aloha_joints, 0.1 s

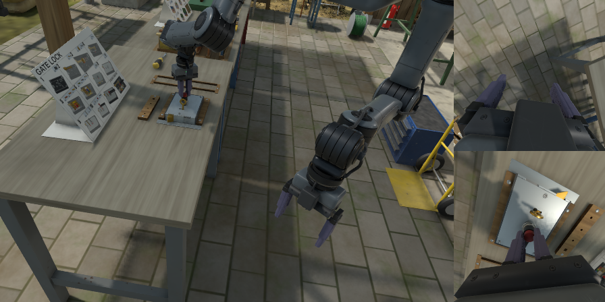R joints 40 -8 115 96 62 -53 -66, 123 -487 90, 0 0 -100, 94 -34 0, 21. L joints -5 0 1 106 2 -91 -3, 440 252 215, 18 0 -98, 0 -100 0, 94. Torso joints 737. Base. Camera 892 382 761, -60 -48 -64, -68 73 10
[-0.082, -0.005, 0.013, 1.853, 0.040, -1.595, -0.054, 1.00, 0.700, -0.146, 1.999, 1.676, 1.083, -0.917, -1.144, 0.22, 0.737, 0.000, 0.000, 0.000]

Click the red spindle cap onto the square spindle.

[-0.082, -0.004, 0.015, 1.856, 0.040, -1.597, -0.055, 1.00, 0.698, -0.151, 2.014, 1.660, 1.046, -0.911, -1.116, 0.00, 0.737, 0.000, 0.000, 0.000]
